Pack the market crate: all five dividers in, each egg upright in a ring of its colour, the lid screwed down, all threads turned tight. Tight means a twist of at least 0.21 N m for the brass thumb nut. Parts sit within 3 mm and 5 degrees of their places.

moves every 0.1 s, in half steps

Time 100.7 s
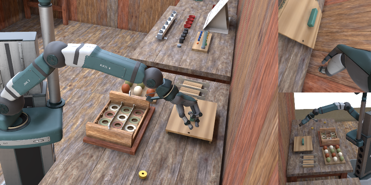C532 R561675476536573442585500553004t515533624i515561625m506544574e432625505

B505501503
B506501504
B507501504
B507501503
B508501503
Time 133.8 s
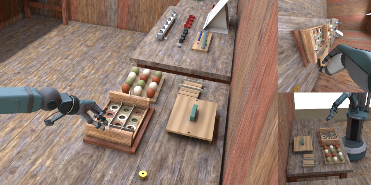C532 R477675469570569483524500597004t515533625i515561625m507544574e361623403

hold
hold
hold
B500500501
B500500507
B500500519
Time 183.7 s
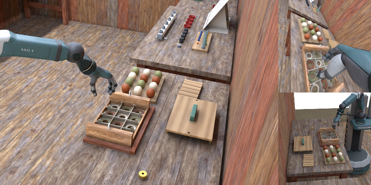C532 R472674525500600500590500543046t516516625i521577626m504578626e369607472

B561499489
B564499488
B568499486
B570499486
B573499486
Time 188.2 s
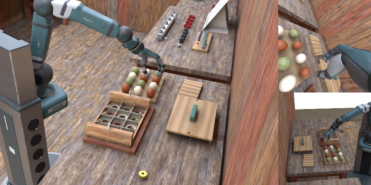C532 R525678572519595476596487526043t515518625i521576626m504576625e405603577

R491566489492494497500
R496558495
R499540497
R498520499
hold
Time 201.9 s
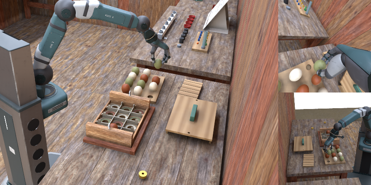C532 R535678611497600499598504520032t515522624i522571626m504567626e424609584

R463458430500512500500
R455472412500516500500
R452486403500518500500
R449496399500520500500
R448498398499522502500
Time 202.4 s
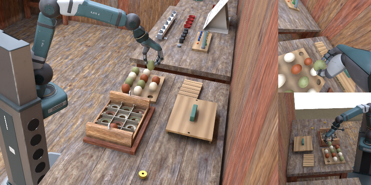C532 R523671589497600500600503506032t515522625i522571626m504567626e409604579

R448498398499522502500
R450500397499522502500
R449502396499524502500
R449500396499524502500
R447500395498524499500
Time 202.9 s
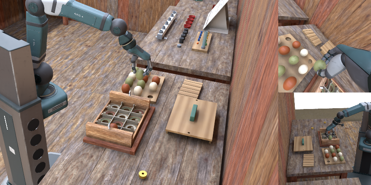C532 R509671563497600501599504484032t515522625i522571626m504567626e396602577

R449504396498526499500
R450510397499526502500
R459526413499522502500
R468542433499516502500
R478554457499510502500
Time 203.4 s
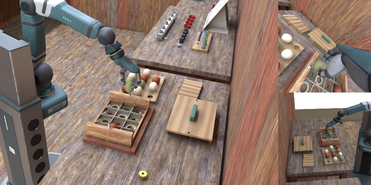C532 R498676542497600502593503465032t515522625i522571626m504567626e391602577

R489562473500506500500
R494566487
R497564493
R499554497
R499538497
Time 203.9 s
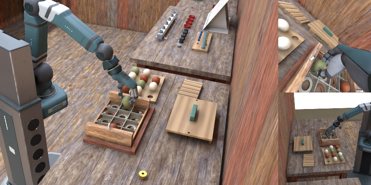C532 R497693538497600501592504462032t515522625i522571626m504567626e396602575

R498520499
R500506500500500500500
hold
hold
hold
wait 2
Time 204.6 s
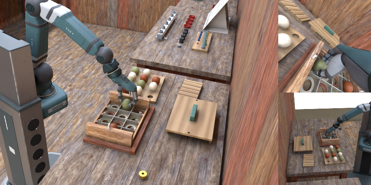C532 R497695538497600501592503462032t515522625i522571626m504567626e397602575

R499508502498498499500
R499516502498496499500
R499516502
R500512500
R500506500500500500500
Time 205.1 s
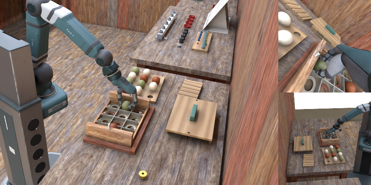C532 R497698538497600500593503463032t515522625i522571626m504567626e398602574

R500502500t501510498i499493499m500498499
R500502500t500503500i500498500m500499500
Rt500499500i500501500m500501500
Rt500497500i500503500m500503500
Rt500495500i500505500m500505500
hold
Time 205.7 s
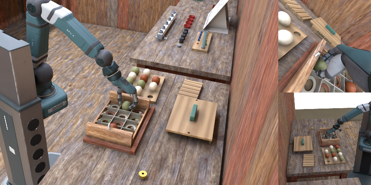C532 R497699538497600500593503463038t515519625i521574626m504570626e399602574

Rt500499500i500501500m500505500
Rm500503500
R500496500t501502500
R500486500
R500472500i500499499
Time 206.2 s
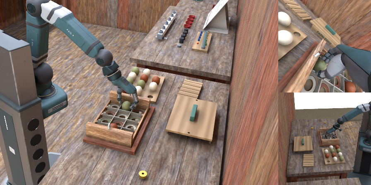C532 R497698538497600500593503463042t515518625i521575626m504575626e398602575

R500456500
R502442501
R509438516498494499500
R521446533498488496500t500499499i500502500m500501499
R536466558496482495500
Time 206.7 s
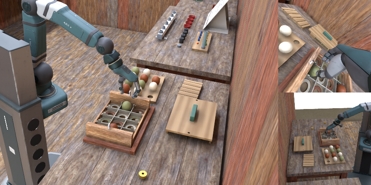C532 R499684541499600499594501467041t515519625i521575625m504575626e393602577

R551488579496474492500t500499500
R559498592495472489500
R560502595495472489500
R558502596495472489500
R560502597495472489500
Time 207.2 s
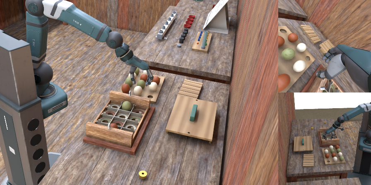C532 R513682563507600495599492491043t515517625i522576625m504576625e398602576

R560502597498474489500
R557502595498476489500
R548514583498480489500
R540524567498484492500
R524530540
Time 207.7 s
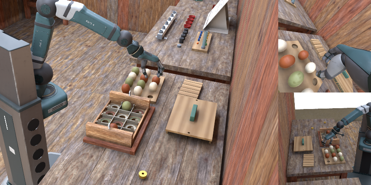C532 R527685584516598494598484512043t515518625i522576625m504576625e409604578

R509530518
R500520507501500498500
hold
hold
hold
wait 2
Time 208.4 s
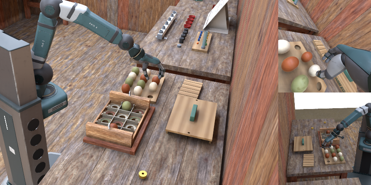C532 R528689587518598495598483513043t515518625i522576625m504576625e411604578

hold
R500516500
R500530500
R503538499
R501536498
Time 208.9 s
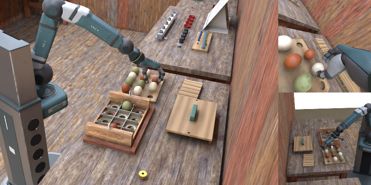C532 R529695587518598495598483513043t515518625i522576625m504576625e414605579

R500530500
R500522500
R500512500
R500504500
hold
Rt500506500i500496501m500496501
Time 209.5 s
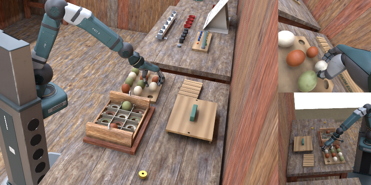C532 R528699587518598495598483513043t515518625i522576625m504576625e416606579

hold
Ri500495500m500495500
Rt500500499i500493500m500499500
Ri500493499
Rt500504499i499498499m500498499
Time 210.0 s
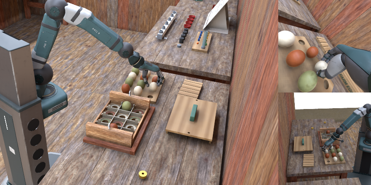C532 R529699587518598495598483513036t515520624i522570626m504573626e416606579

Rt501509499i499497499m500497499
Ri499498499
R500496500i500497499
R498478499t500508499i500495499m501497499
R498456499t500509499
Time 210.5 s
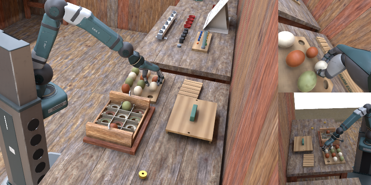C532 R528697587517598494598483513034t516522624i521570625m504572625e415605579

R496440495
R492436490500502500500t500509498m500496499
R487438480500504500500t500510498i500494499
R479442470500506500500t500511498i500493499m500495499
R467448452500510500500t501512498
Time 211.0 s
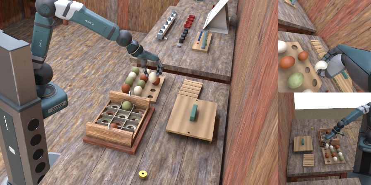C532 R526681583518598494598483510033t515523624i522570625m504572625e406603578

R455456434500514500500t501513497i499492498
R443470419500518500500m500494498
R439486411500522500500
R438496406500524500500
R437500403499524502500
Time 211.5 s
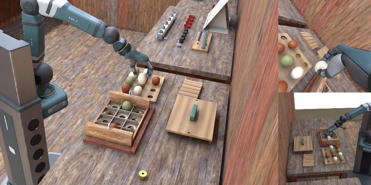C532 R511675562517598492598482493032t515523624i521569625m504571625e390602578

R435500402499524502500
R434502404499526502500
R434502404499528502500
R435500402499528502500
R435500402497528501500
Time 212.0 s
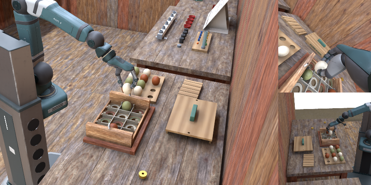C532 R495674538514598488594483470032t515523624i521569625m504571625e380603582

R434502401497530501500
R434500401499530502500
R434504401499530502500
R436516405499528502500
R442528414497526501500
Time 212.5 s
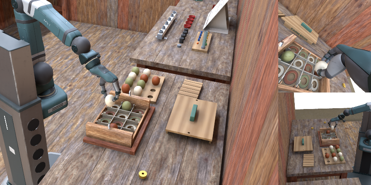C532 R478676514510598485583483447032t515523624i521569625m504571625e380603586

R454542431498520499500
R467554452500514500500
R478562468499508502500
R486564481499504502500
R492554490t501509498i500496499m500496499
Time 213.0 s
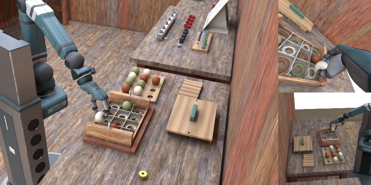C532 R471690503508598483576483437032t515523624i521569625m504571625e386602582

R496538495
R498520499
hold
hold
hold
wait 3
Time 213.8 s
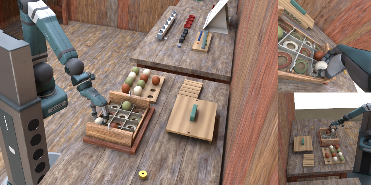C532 R470695503508598483576483437033t515523624i521570625m503571625e388602580

R500508500498500499500
R500518500
R500518500
R500512500
R500506500
